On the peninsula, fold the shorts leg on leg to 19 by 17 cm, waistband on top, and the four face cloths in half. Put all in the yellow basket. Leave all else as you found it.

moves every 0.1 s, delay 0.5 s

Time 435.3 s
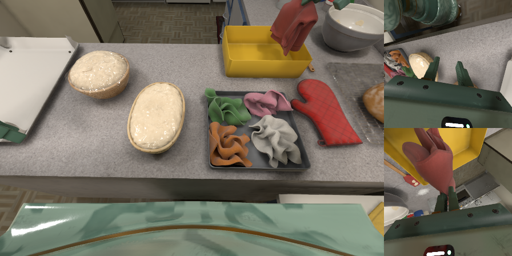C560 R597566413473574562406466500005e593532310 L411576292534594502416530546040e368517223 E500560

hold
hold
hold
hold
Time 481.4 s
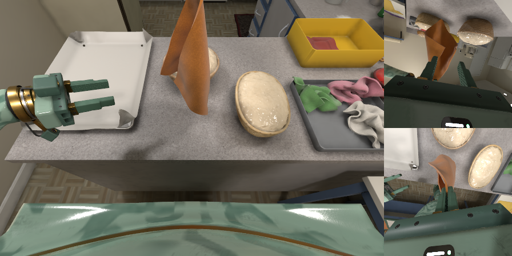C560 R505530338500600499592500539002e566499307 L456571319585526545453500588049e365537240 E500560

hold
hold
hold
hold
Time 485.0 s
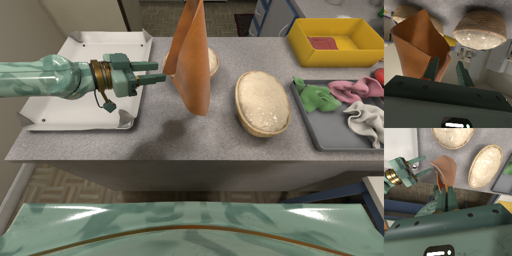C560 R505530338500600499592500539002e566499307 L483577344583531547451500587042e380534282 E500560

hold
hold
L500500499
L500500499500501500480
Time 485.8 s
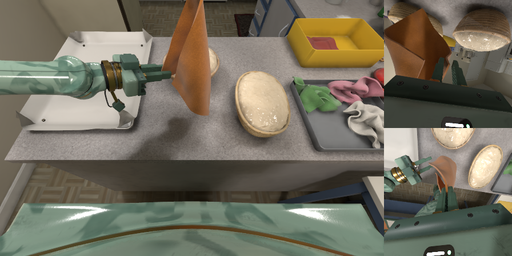C560 R505530338500600499592500539002e566499307 L486578345582531548450500587020e383534286 E500560

hold
hold
hold
R502500497501493503500 L495495496499502505500
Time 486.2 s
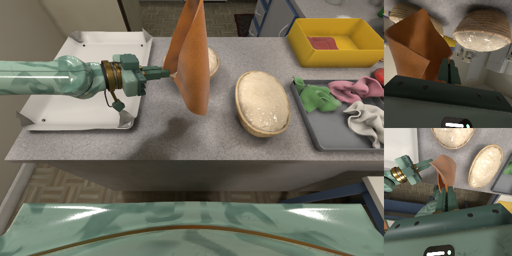C560 R505530338500600499592500539002e566499307 L486578345583531547451500587003e383534286 E500560

R504501495502487507500 L490491492497505509500
R506501494503485509500 L489489489495506511500
R506502494503485509500e522516504 L489490489495506512500
R505503494503484509500 L489489489495506512500e505463494
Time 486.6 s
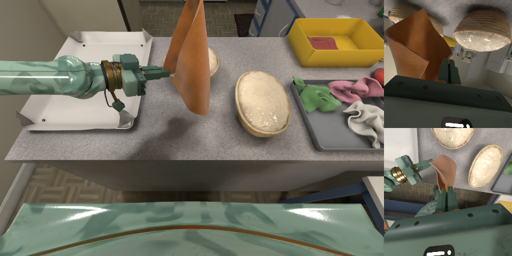C560 R505530338500600499592500539002e566499307 L486578345583531547451500587003e383534286 E500560

R504504493502484509500 L489490489495506512500e503471492
R505504493502484508500 L489490489495506512500e502478492
R506505492503484508500 L490490488495506512500e502480492
R506505492503485509500 L492490487495507512500e501484493
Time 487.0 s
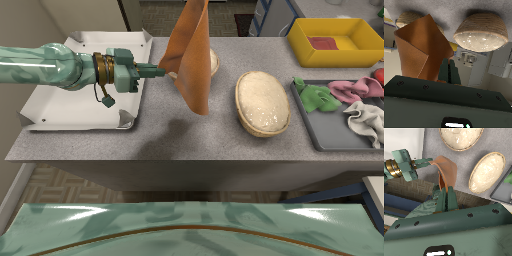C560 R507530336492600502585506552002e572504309 L483576343581541541455499589003e383523285 E500560

R505506491502485509500 L493491486495507511500e501490495
R505506491502484508500 L494490487495507511500e502491497
R506507492503485508500 L495490488496506512500e502492498
R506507491504487508500 L496490487497506512500e504491499
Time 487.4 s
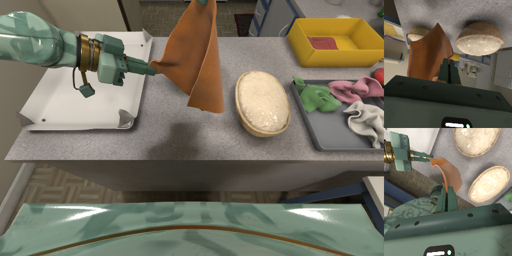C560 R509532334479598502570513570002e581512310 L478571338576556532463498593003e384510281 E500560

R507508491505488508500 L496490487497506512500e505491500
R507508491506489508500 L496490487498505512500e507490501
R507509490505490508500 L496491486498505512500e506491501
R507511490505490508500 L497490485498505512500e506492502
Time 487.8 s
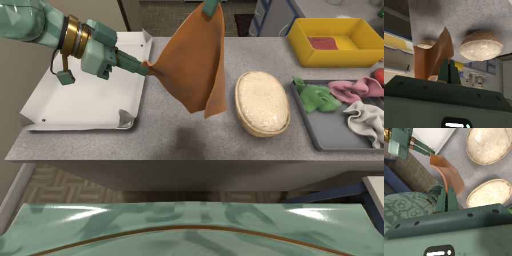C560 R511535330467594500550518585002e587523311 L475567333568570521471500596003e384505279 E500560

R507512489506490508500 L497490485498505512500e507493503
R507513489506490508500 L497490486498505512500e509492504
R508514488506490507500 L497490485498506512500e509492504
R508514488506489507500 L497490485498506512500e510491504
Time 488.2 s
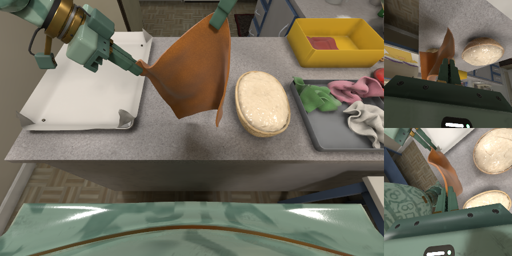C560 R514538327456590500532516593002e592534310 L473563328557581513478499598003e386501278 E500560

R508514488506489508500 L497491484498505512500e512488503
R508515488505490508500 L497491484498505512500
R508515488505491507500 L498491485498505511500
R505510491503494504500 L499494490498503507500
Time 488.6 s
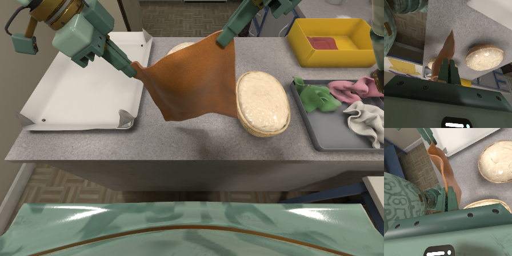C560 R517543323445584500516511598002e597548307 L471559322542590508485498599003e388498279 E500560

hold
R499500500500499500500
hold
hold
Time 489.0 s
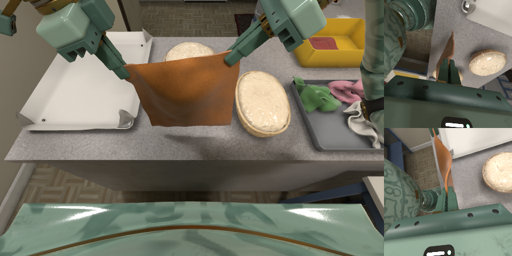C560 R520549318436577498501503600002e600562301 L470555316526596503492499600003e393493280 E500560

hold
hold
L500499499
hold
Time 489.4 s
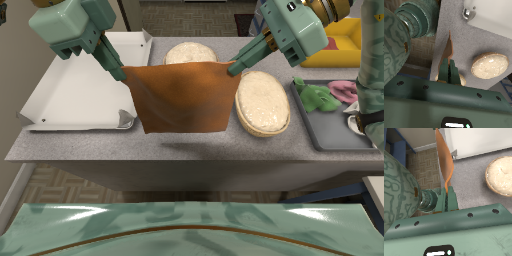C560 R522552316433574496495500600002e601566298 L470554314520598501495500600003e395490280 E500560

hold
hold
hold
hold
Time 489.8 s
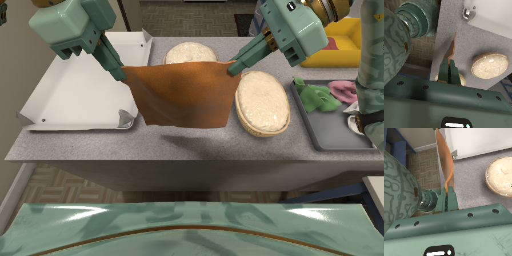C560 R522552316433574496495500600002e601566298 L470554314521598501495500600003e395490280 E500560

hold
hold
hold
hold
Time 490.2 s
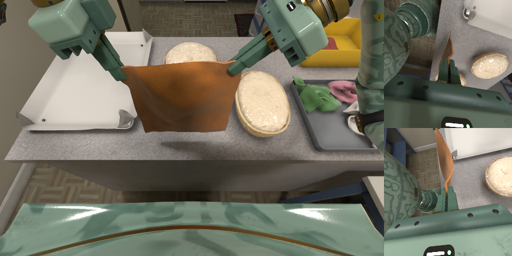C560 R522552316433574496495500600002e601566298 L470554314521598501495500600003e395490280 E500560

hold
hold
hold
hold
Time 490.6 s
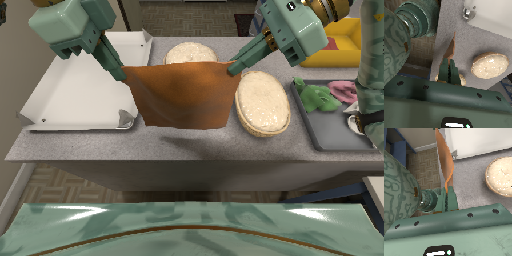C560 R522552316433574496495500600002e601566298 L470554314521598501495500600003e395490280 E500560

hold
hold
hold
hold
